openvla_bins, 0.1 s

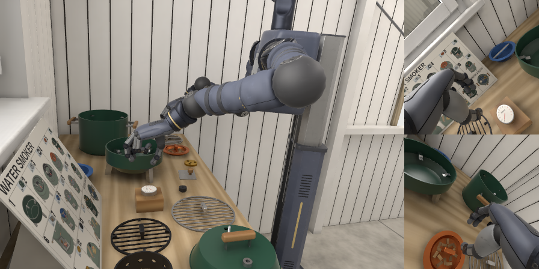R -132 -44 1331, -19 94 28, -96 -12 -23, 43, tips 15 17 124, 24 74 125, 6 76 125, -10 40 66, -22 39 60. L -168 68 849, -27 92 30, 96 24 14, 43, tips 15 -17 124, 24 -74 125, 6 -76 125, -10 -40 67, -22 -39 60. Base. Camera 1251, 8 -95 -30

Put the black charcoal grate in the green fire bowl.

131 140 134 128 126 123 98 128 127 128 128 128 128 127 125 128 128 128 128 128 128 128 130 144 119 129 123 121 97 128 131 128 128 128 128 128 131 128 128 128 128 128 128 128 128 128 128
